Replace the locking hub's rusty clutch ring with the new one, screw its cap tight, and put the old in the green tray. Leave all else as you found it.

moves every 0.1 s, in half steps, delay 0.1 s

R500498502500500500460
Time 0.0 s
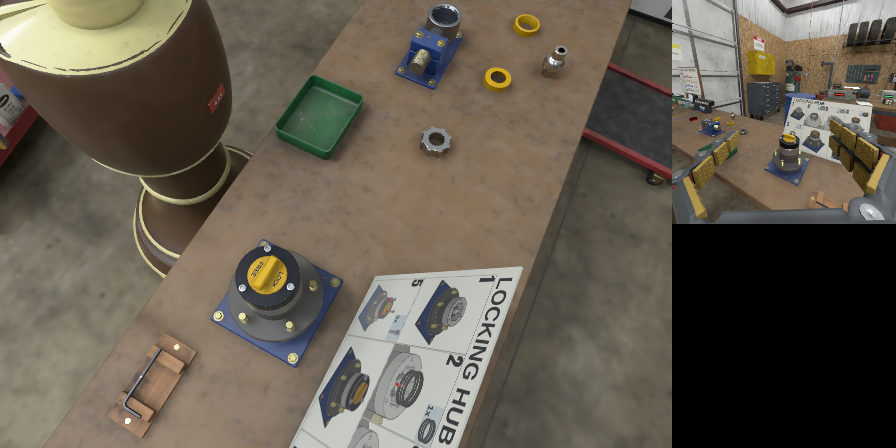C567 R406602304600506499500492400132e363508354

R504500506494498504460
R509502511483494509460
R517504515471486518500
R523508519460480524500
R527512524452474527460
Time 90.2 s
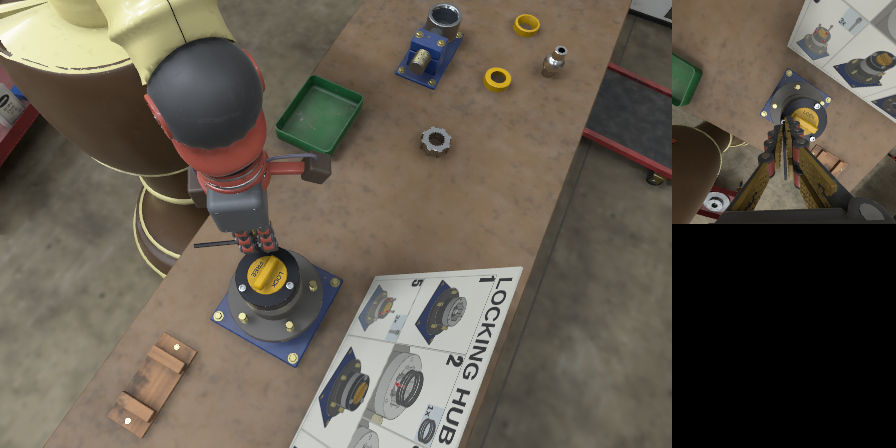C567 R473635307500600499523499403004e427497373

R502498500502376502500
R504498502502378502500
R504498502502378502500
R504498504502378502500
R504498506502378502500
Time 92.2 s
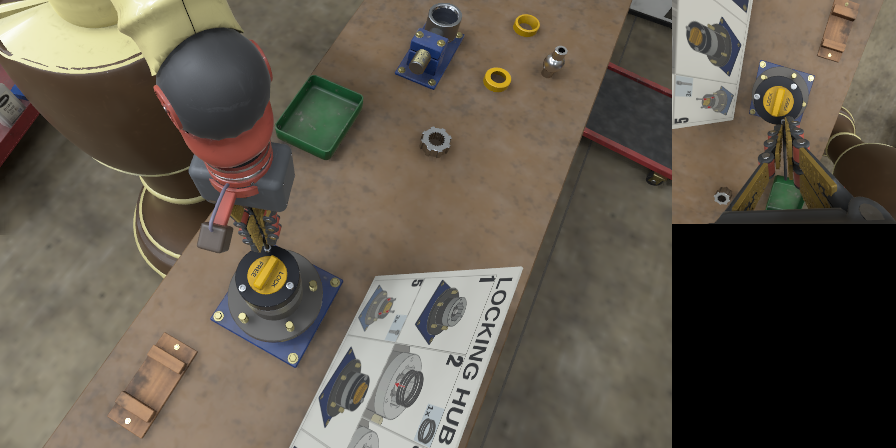C567 R475635309500600499401500510004e428497374

R498484504502498500500
R500484504502538500500
R502490502500568500500
R506496500498590500500
R506498498498604498500
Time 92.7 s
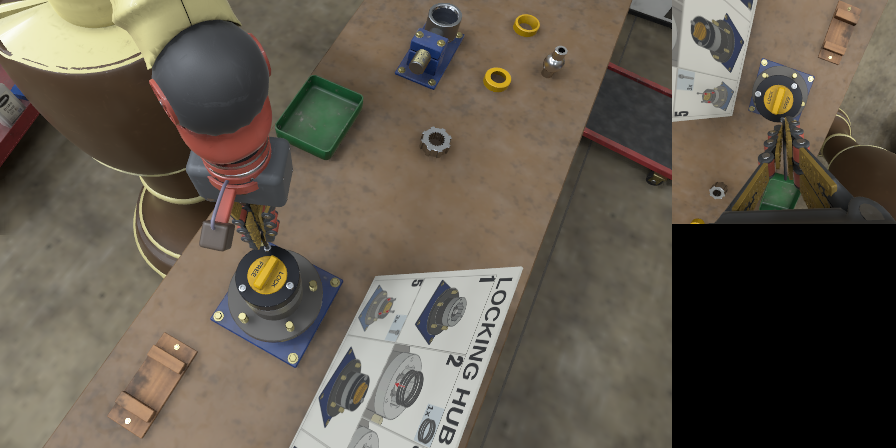C567 R475633309500600500402500520004e428496375

R504498498500610498500
R502496498500610498500
R502494498498610498500
R500494498498610498500
R498496498500610498500
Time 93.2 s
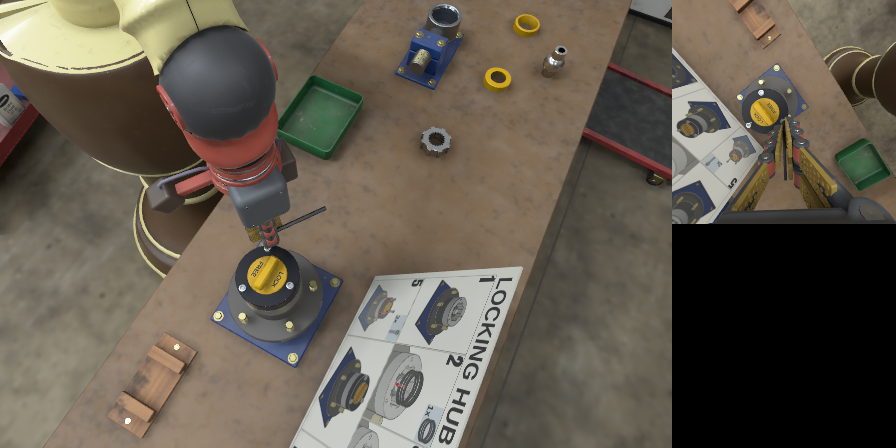C567 R476633308500600500463500593004e428497374

R498496496500610500500
R498496496500610500500
R496496498500610498500
R494498500500610498500
R494496500498610498500
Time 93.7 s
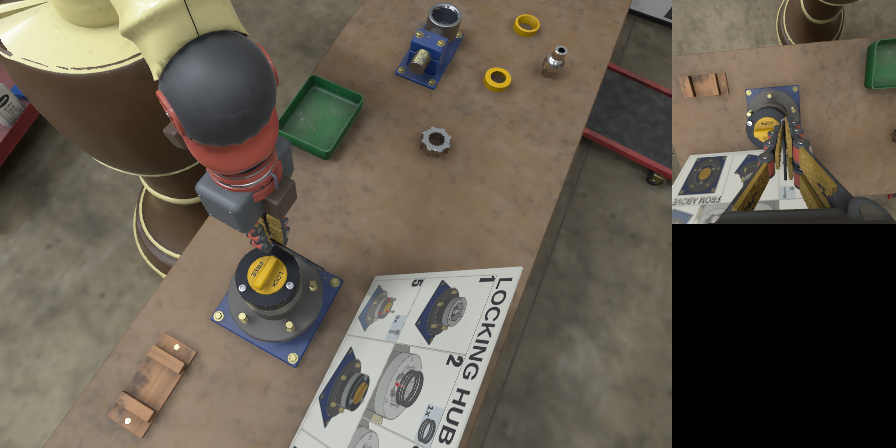C567 R476633306500600500559500581004e428497373

R494496500498610500500
R492496501500612500500
R492498501500612498500
R494498504498610498500
R494496506498610498500
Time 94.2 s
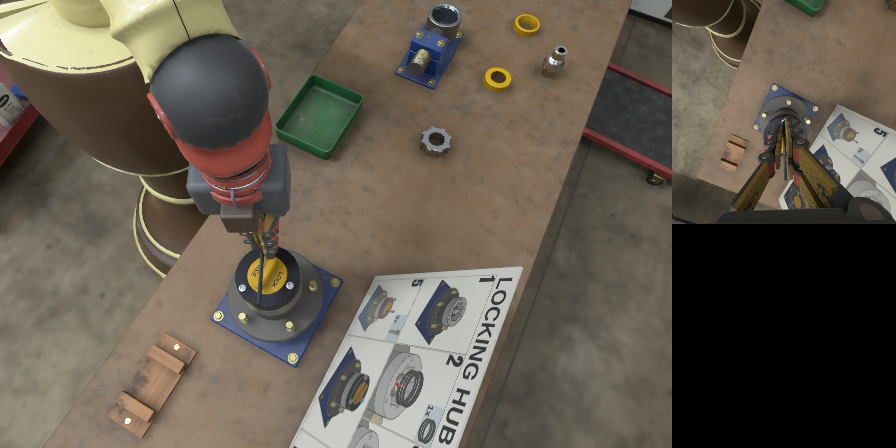C567 R475633306500600500600500492004e428497373

R494494506500610498500
R494494506500610498500
R496496506500610500500
R497498508498610500500
R499498508498610500500
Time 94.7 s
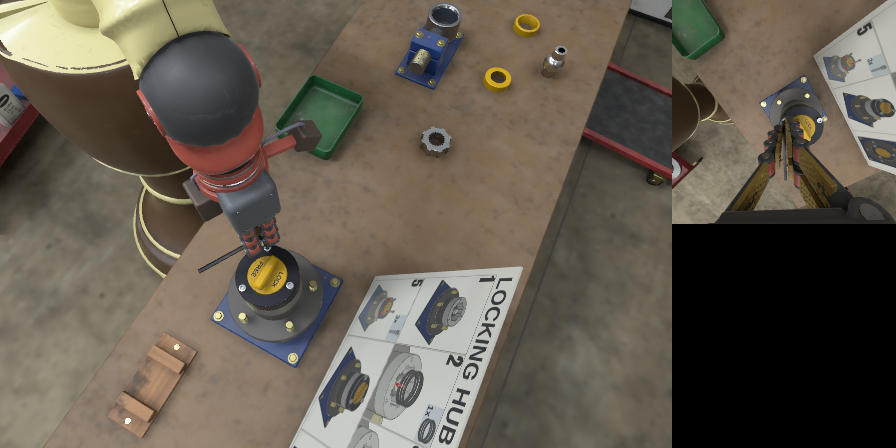C567 R473633306500600500546500411004e427497374

R499496510498604498500
R499496508500592498500
R500498506500572498500
R500500504500550500500
R500502504500526500500
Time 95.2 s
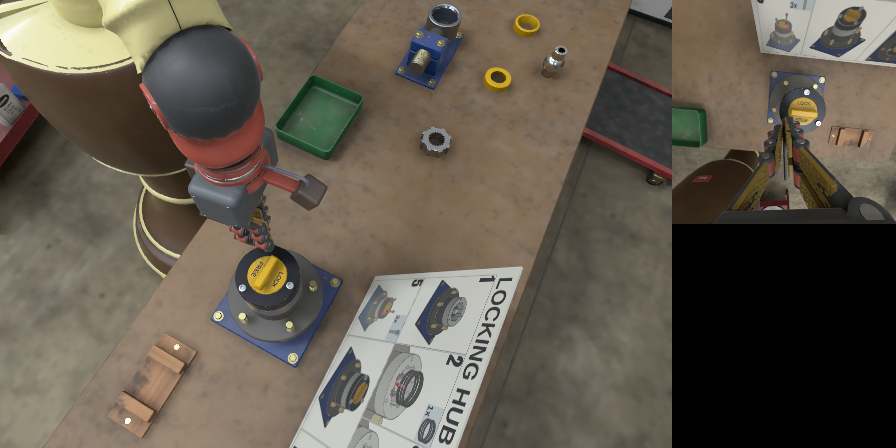C567 R473633308500600500462500408004e427496375

R500502504
R498504504
R498506502
hold
hold
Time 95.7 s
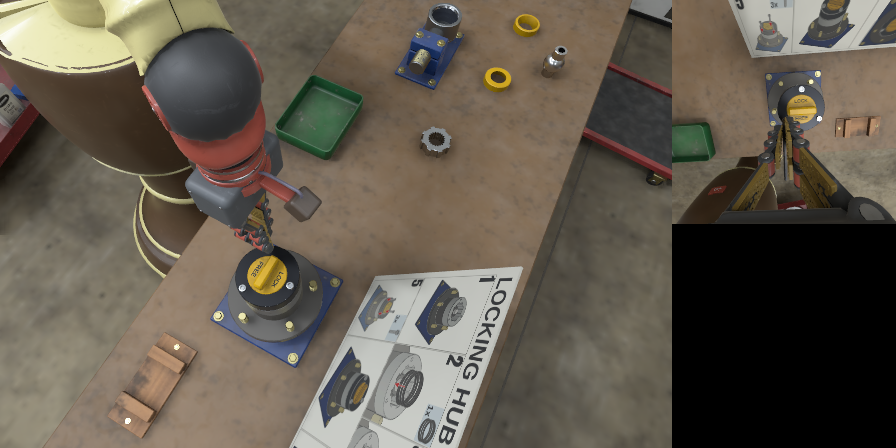C567 R474634308500600500451500413004e427497374

R496504502500484502500
R496502502500474502500
R496504502500494500500
R496504504500520500500
R498504504498534500500
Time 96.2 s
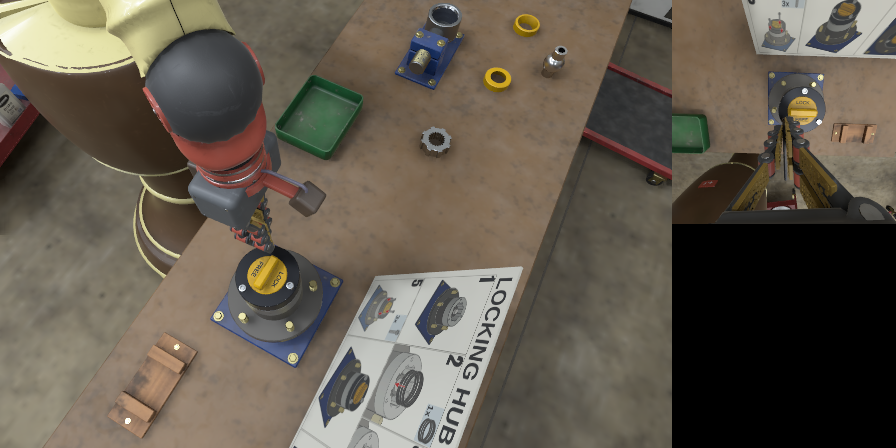C567 R473634308500600500459500409004e427497374

R500504504500532500500
R498500506500506500500
R496498504500482500500
R496498504500480500500
hold
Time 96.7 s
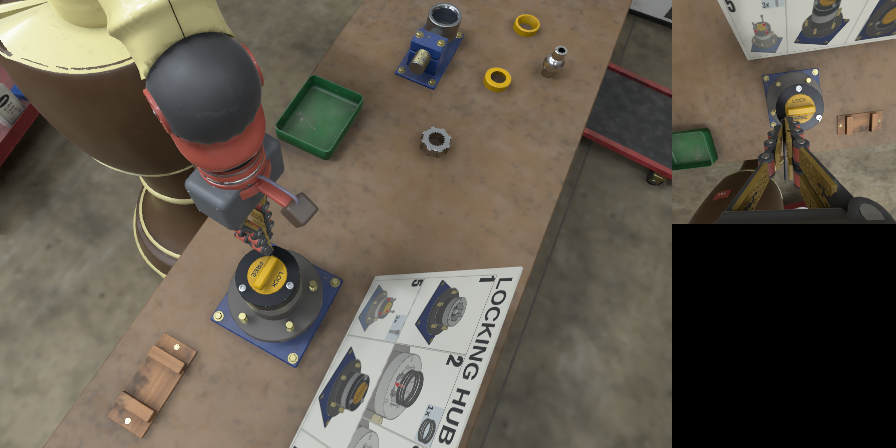C567 R473635308500600499448499415004e427497374

hold
R498498504500476502500
R498498502500448502500
R498498500502420502500
R498498500502400502500
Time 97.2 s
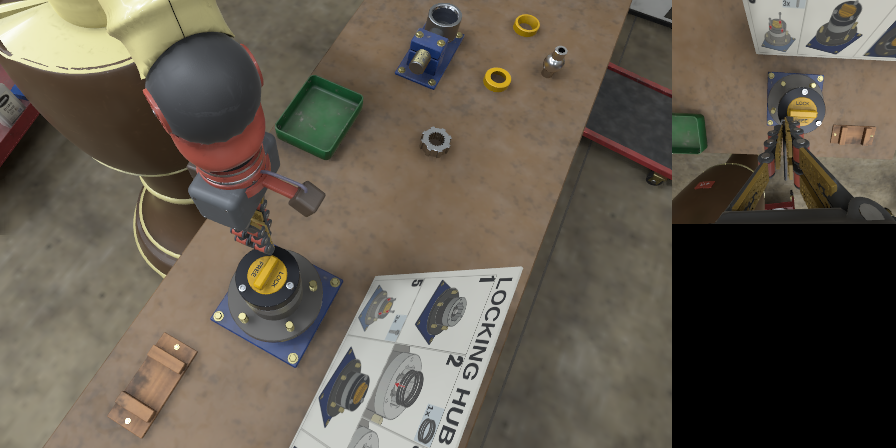C567 R473635307500600499467499405004e427497374

R498498500502388502500
R500498500500382502500
R500498500500378502500
R502498500502378502500
R502498500502378502500
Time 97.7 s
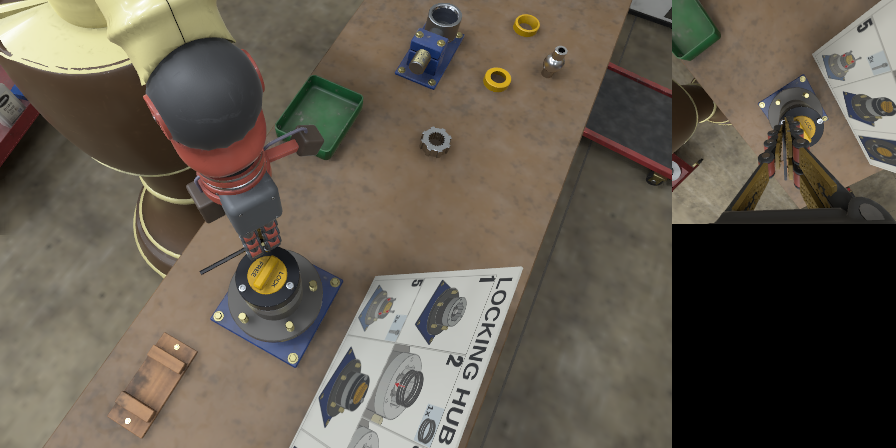C567 R474635306500600499563499422004e427497373

R504498502502378502500
R504498504502378502500
R504498506502378502500
R504498506502378502500
R503498508502378502500
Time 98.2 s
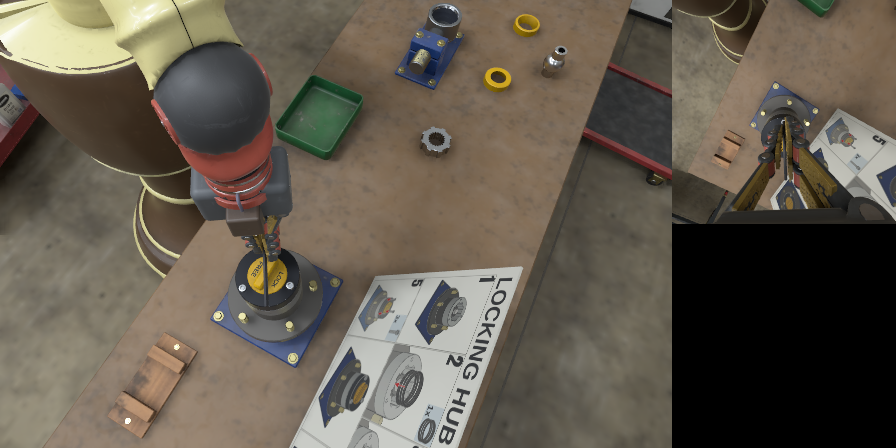C567 R475635305500600499598500522004e428498373

R501498510502378502500
R501498510502380502500
R499498510502380502500
R497498512502378502500
R497498512500378502500
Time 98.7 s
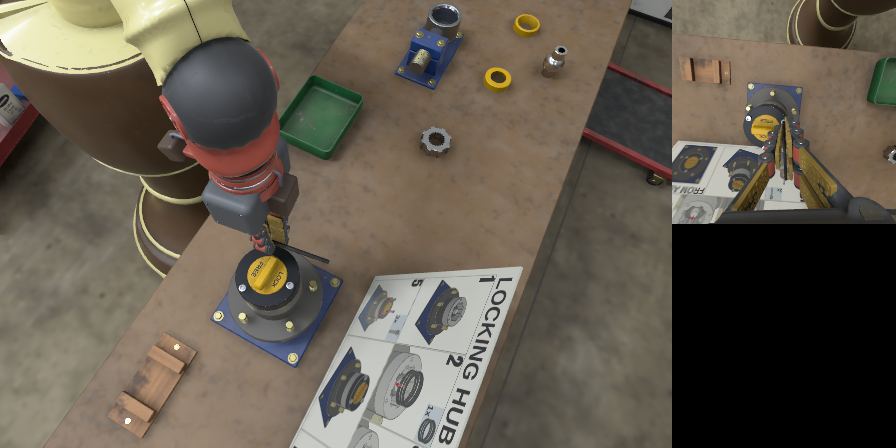C567 R476635307500600499525501597004e429498373

R495498512500378502500
R493498510502378502500
R494498508502378504500
R494498508500378504500
R492498507500382502500
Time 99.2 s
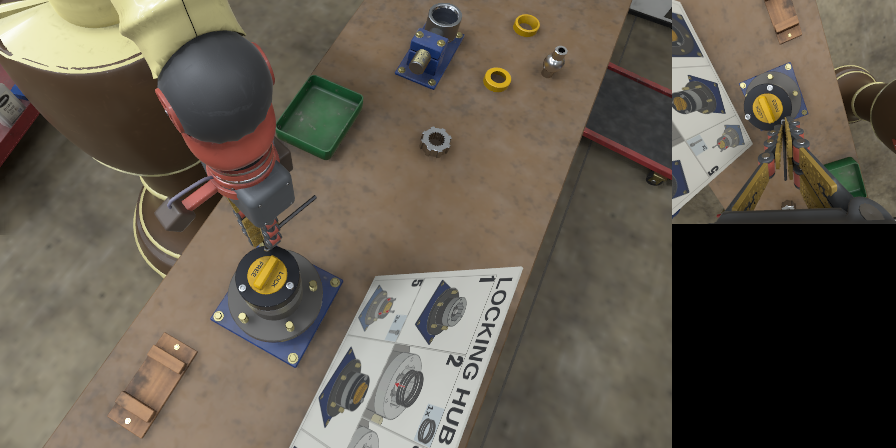C567 R476635308500600500424501565004e428497374

R492498505502400502500
R494496504502426502500
R496490504
R498484504500500500500
R500484504500538500500
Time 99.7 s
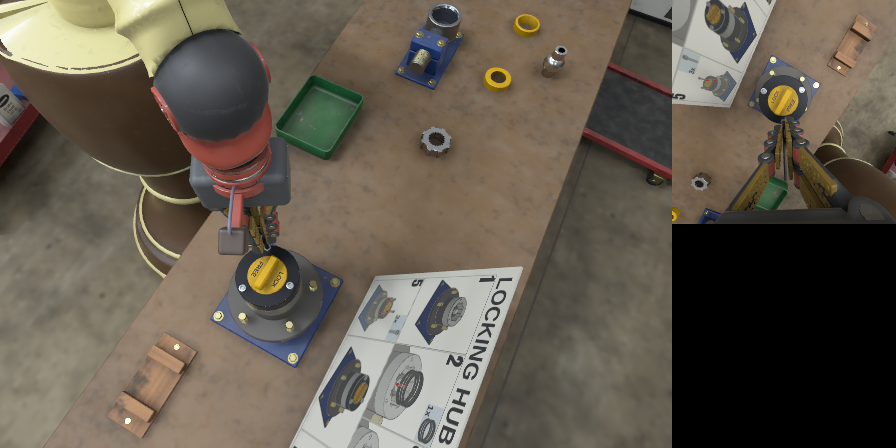C567 R475635308500600500400500494004e428497374

R502490504500568500500
R506496500500592500500
R506498498498604498500
R504498498498608498500
R502496498500610498500
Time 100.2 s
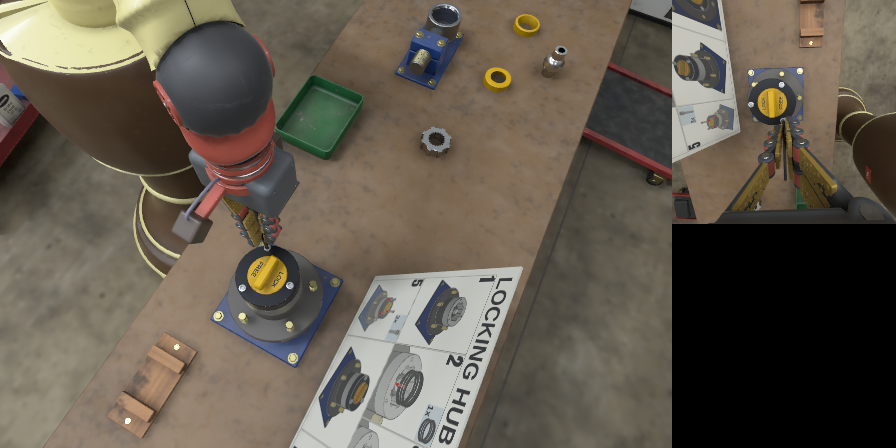C567 R476633308500600500416500555004e428496375

R500494498500610498500
R500496496500610500500
R500496496498610500500
R500496496498612500500
R496496498500612498500
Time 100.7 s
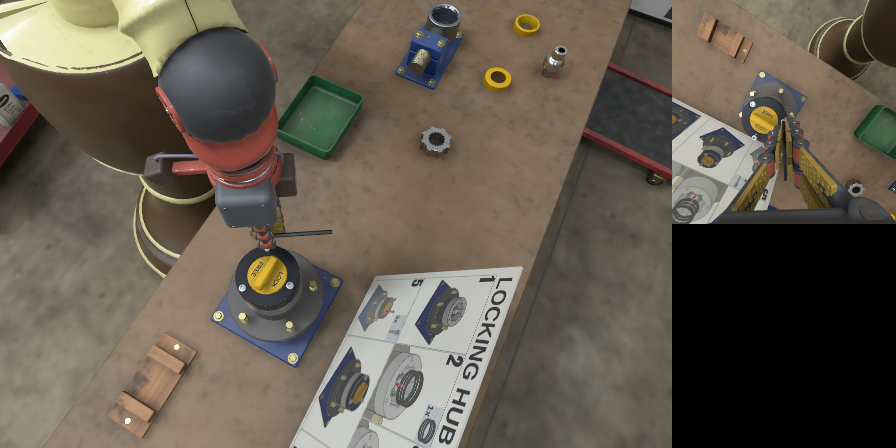C567 R476633307500600500502500600004e428497374

R494496500500610498500
R494496500500610498500
R494496500498610498500
R494498500498610500500
R494496502500610500500
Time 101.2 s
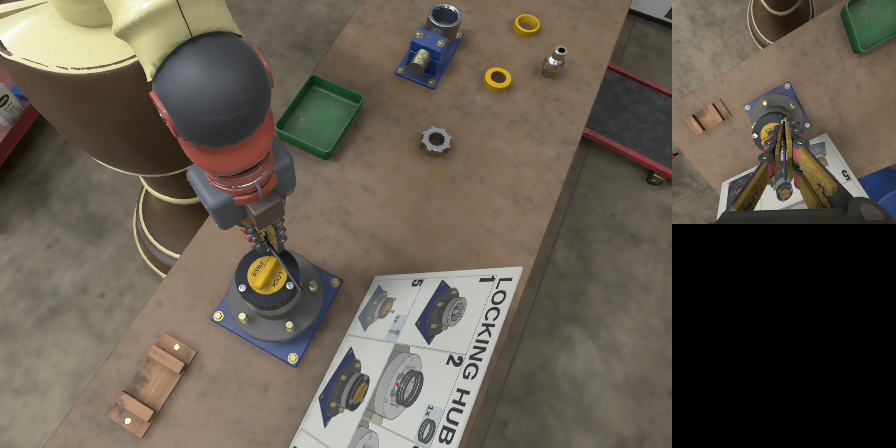C567 R475633306500600500586500551004e428497373

R494496502500610498500
R492496503498610498500
R492496505498612498500
R494496506498612498500
R496496506500610498500
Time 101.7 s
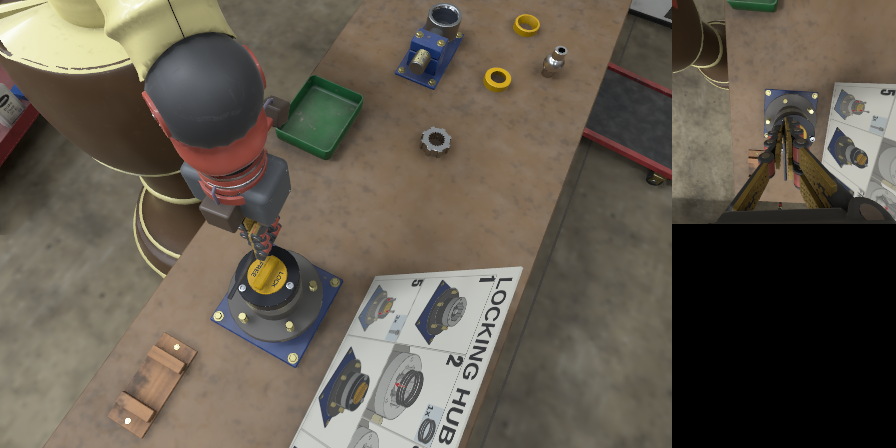C567 R474633306500600499588500453004e427497374

R497496508500610498500
R497496508500610500500
R497496508500608500500
R499498508498602498500
R499498508498594498500
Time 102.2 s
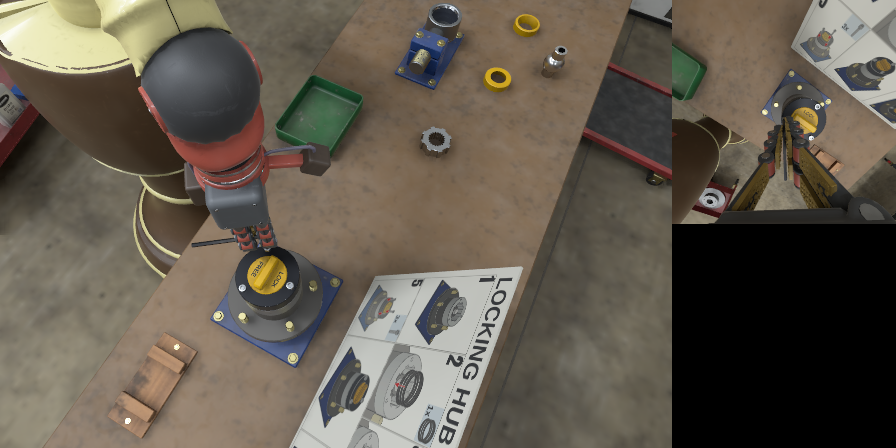C567 R473633307500600500508500400004e427497374

R500498506500572500500
R500498504500550500500
R500502504500526500500
R498504504
R498504504
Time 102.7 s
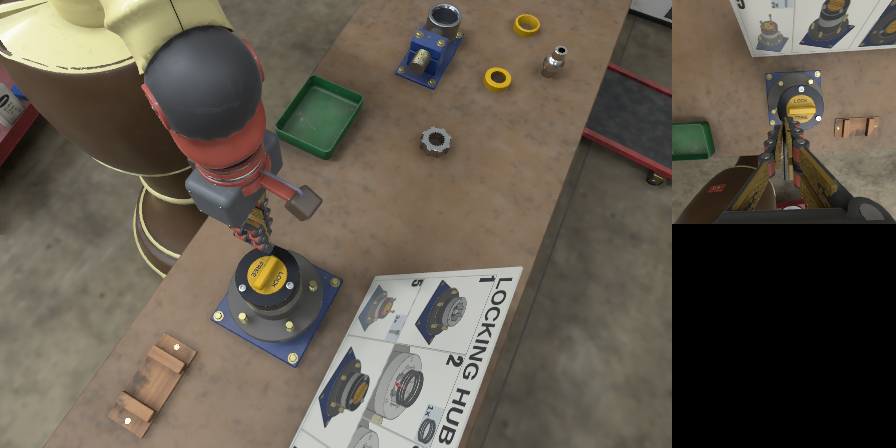C567 R473634308500600500452500412004e427497375

R498506502
R498506502500500500500
hold
hold
R498504502500484502500
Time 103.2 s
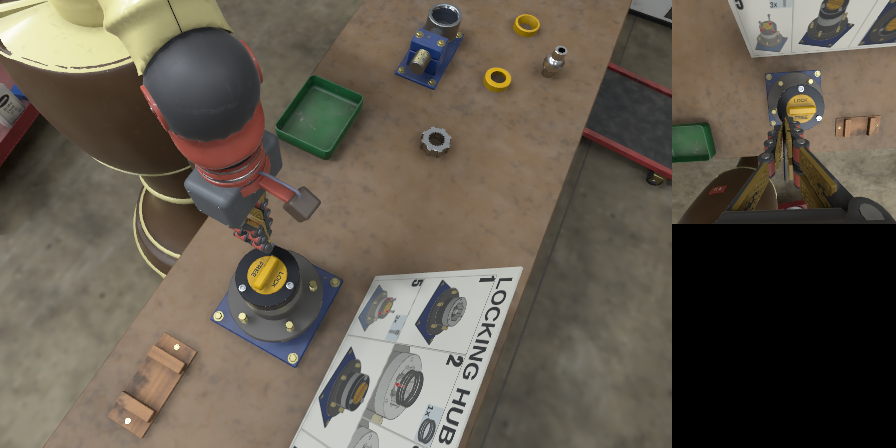C567 R473634308500600500451500413004e427497374

R498504502500474500500
R498504502500492500500
R498504504500520500500
R498504504500534500500
R498504504498532500500
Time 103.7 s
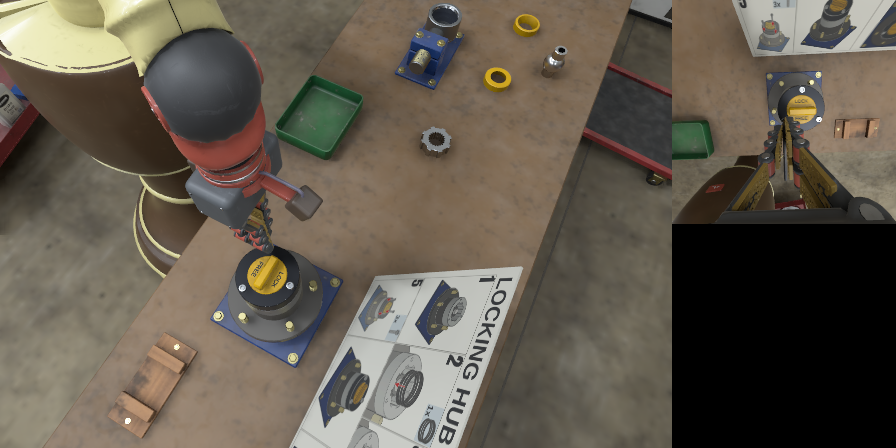C567 R474634308500600500451500413004e427497374

R498506504500508500500
R498504504500482502500
R498498504500480500500
R498498504500490500500
hold
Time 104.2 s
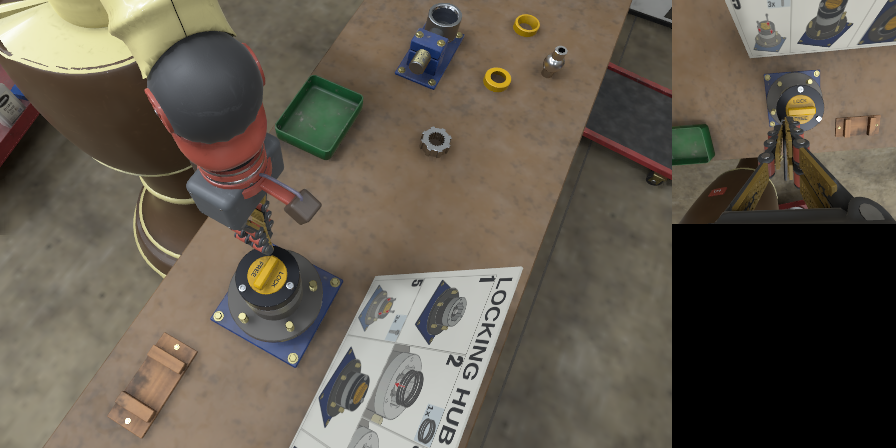C567 R473635308500600499451499413004e427497374

hold
R498498504500476500500
R496498502500448500500
R496498500502420502500
R496498500502400502500
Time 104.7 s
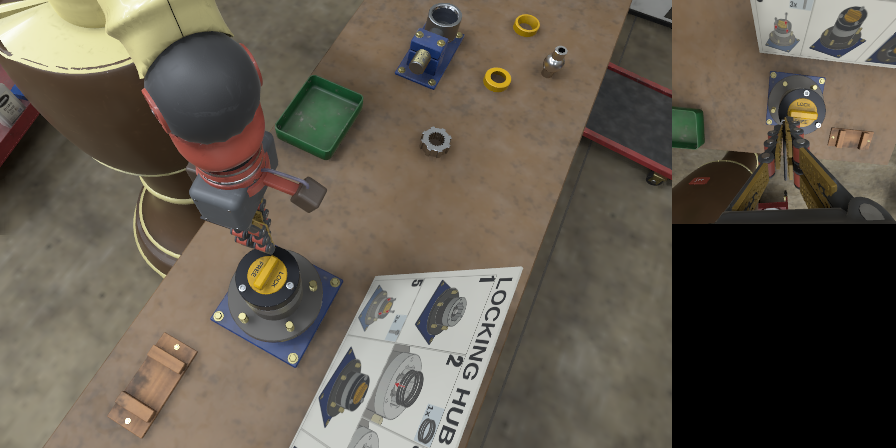C567 R473635307500600499474499403004e427497374

R498498500502388502500
R500498500500382502500
R500498500500378502500
R502498500502378502500
R502498500502378502500
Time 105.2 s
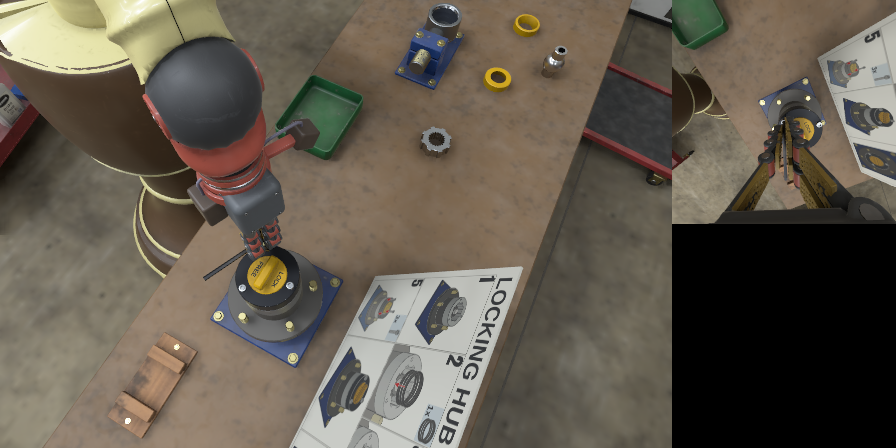C567 R474635306500600499571499429004e427497373

R504498502502378502500
R504498504500378502500
R504498504500378502500
R504498506502378502500
R503498508502378502500
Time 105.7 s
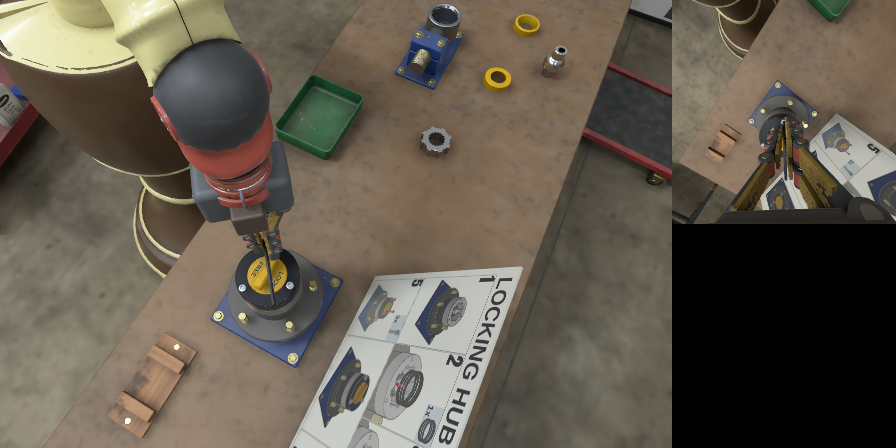C567 R475635305500600499595500532004e428498373

R501498508502378502500
R501498510502378502500
R499498510502378502500
R497498512500378502500
R497498512500378502500
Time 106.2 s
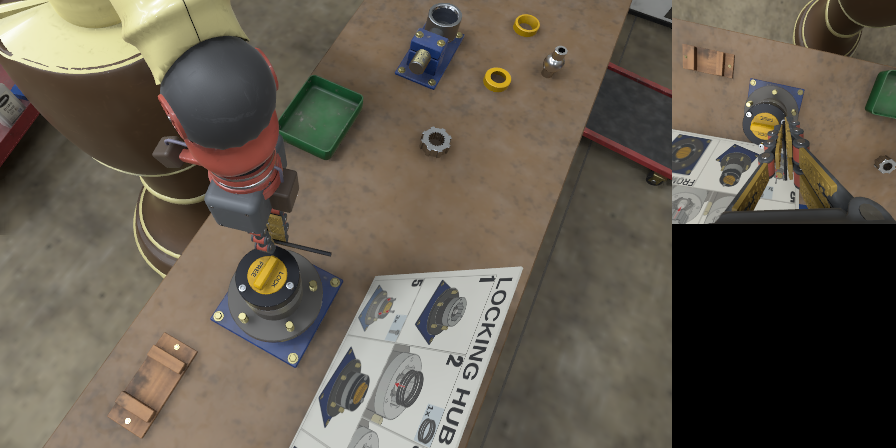C567 R476635307500600499514500599004e429498373

R495498510502378504500
R493498510502378504500
R493498510502378502500
R492498507500378502500
R492498507500382502500
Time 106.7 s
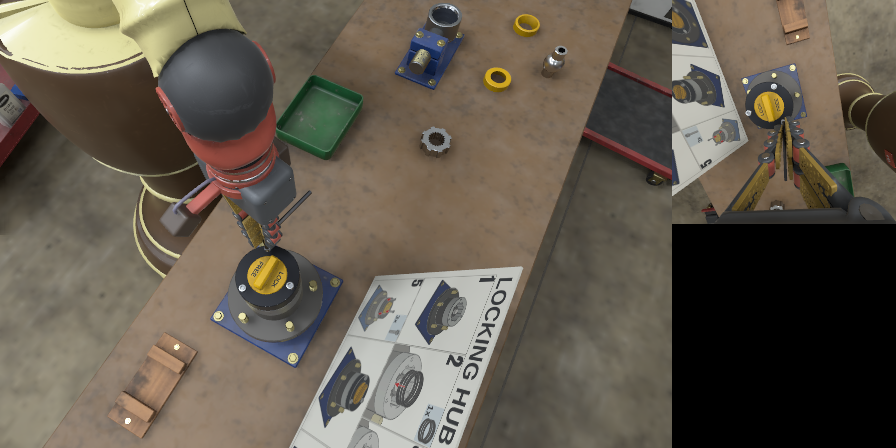C567 R476635308500600499417501556004e428497374

R494498506500400502500
R494496504502424502500
R496490504
R498484504500500502500
R500484504500538500500
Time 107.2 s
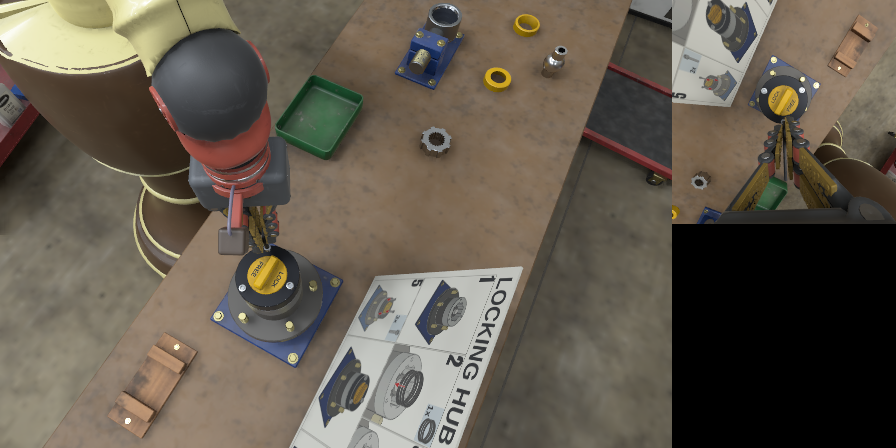C567 R475634308500600500400500494004e427497374

R502490504500568500500
R504496500500592498500
R506498498498604500500
R504496498498608500500
R504496498498610498500
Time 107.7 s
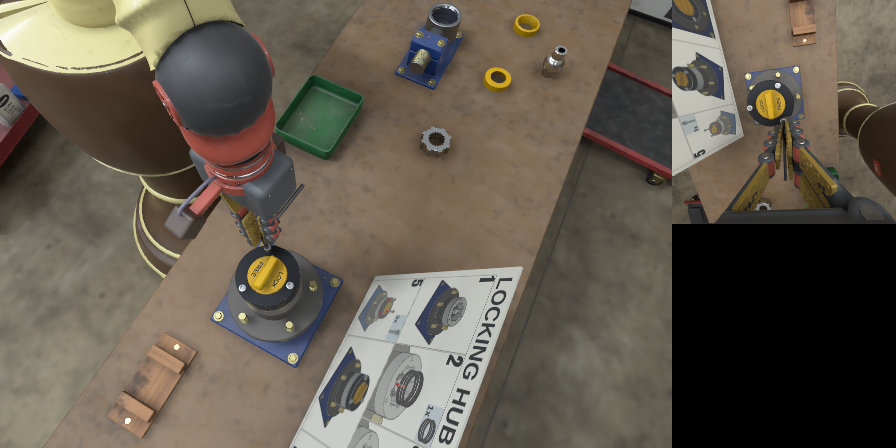C567 R476633308499600500422500563004e428496375

R502494498500610498500
R500496496500610498500
R498496496500610498500
R498496498498610498500
R496496498498610500500
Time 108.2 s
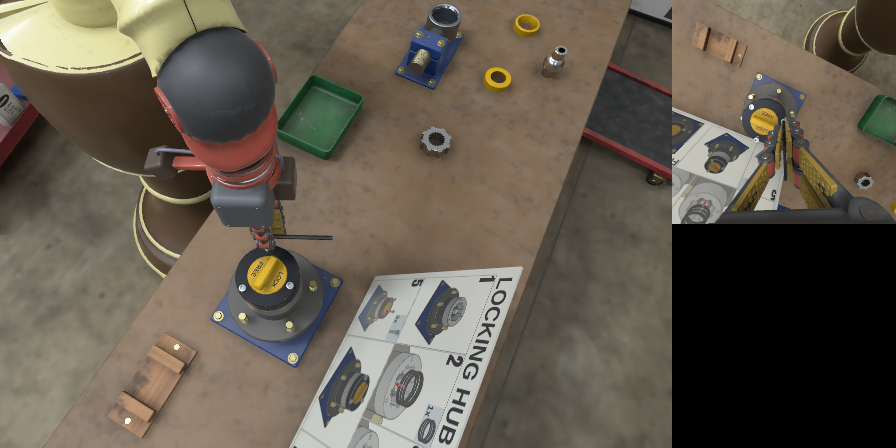C567 R476633307500600500512500599004e428497374

R496496498500612500500
R496496498500612498500
R494496500500610498500
R492496501498610498500
R492496501498610498500
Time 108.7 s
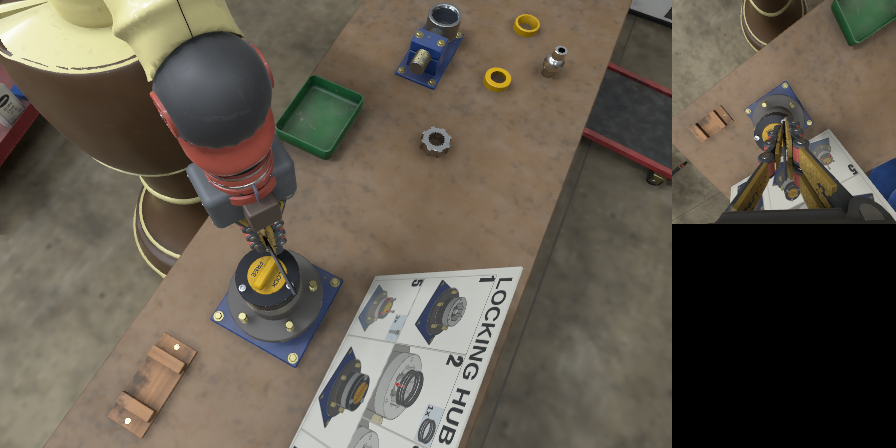C567 R475633306500600500591500542004e428497373

R494496502500610498500
R494496504500610498500
R494498504500610500500
R494498506500610500500
R495496508498612498500
